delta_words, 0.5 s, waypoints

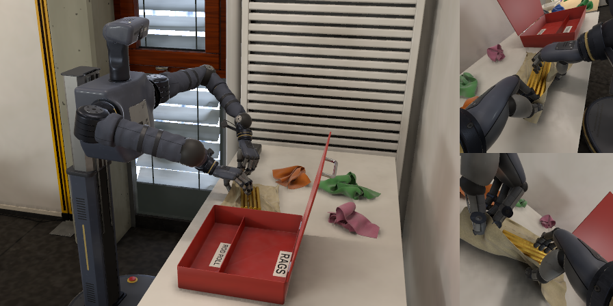R 49 918 1857, 41 91 -10, 88 -42 -23, 50, tips 15 15 124, 21 79 126, 4 80 126, -12 80 122, -28 82 109. L 45 891 1974, -28 94 -20, -52 2 85, 0, tips 15 -41 125, 21 -52 126, 4 -50 126, -13 -47 121, -27 -49 109. Base. Camera 1747, 0 38 93, 100 0 0

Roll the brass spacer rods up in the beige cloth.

R left 2 near 16 open 1t500500500i500500500m500500500r500500500l500500500 L right 0t501488496i499508497m500503498r500500500l500499500 B500500500
